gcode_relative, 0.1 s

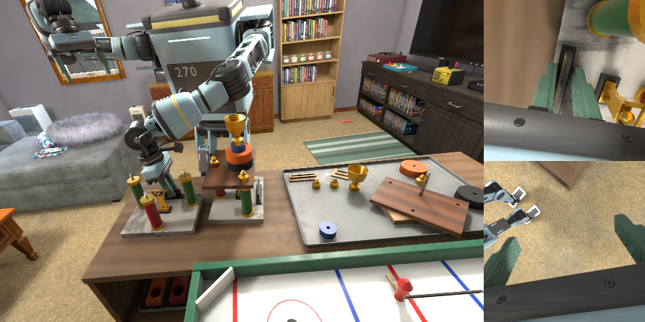R 362 -266 1200, 13 22 -97, 88 -47 1, 110. L 506 21 850, -5 20 -98, 98 20 0, 18. Base. Camera 1020 423 1301, -82 -25 -52, -23 97 -10

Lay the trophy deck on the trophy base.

T2 G91 G1 X0.1 Y-0.1 Z2.4
